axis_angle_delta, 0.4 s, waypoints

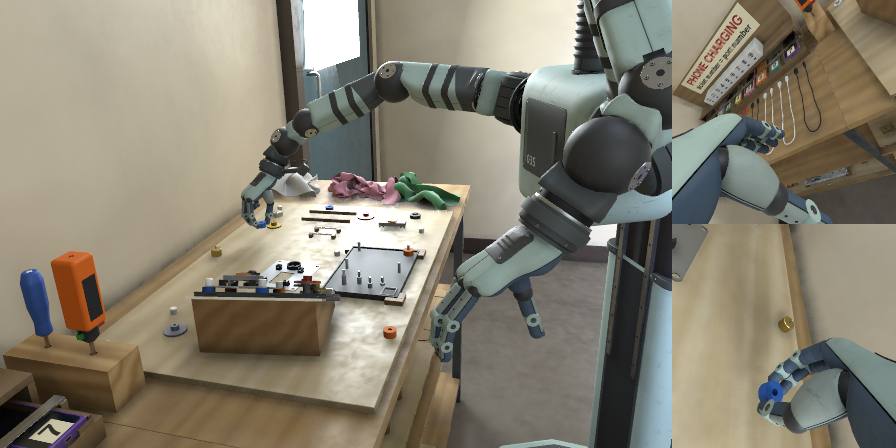R 618 -438 54, -3 -2 -100, 90 44 -3, 15, tips 13 24 104, 20 52 105, 5 51 105, -8 35 48. L 369 410 214, -1 -1 -100, -100 -1 1, 81, tips 13 10 103, 18 -89 104, 3 -89 105, -11 -90 102. Base. Camera 557 897 527, -8 -93 -35, -99 11 -6

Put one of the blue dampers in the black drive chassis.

right position: -0.5 0.8 0.3; gripper: 0.0; thumb: 0.1 0.9 -0.2; index: 0.0 -0.4 -0.1; middle: 0.0 -0.4 -0.2; ring: 0.0 0.1 -0.1
left position: 0.0 0.0 0.0
base: 0.0 0.0 0.0
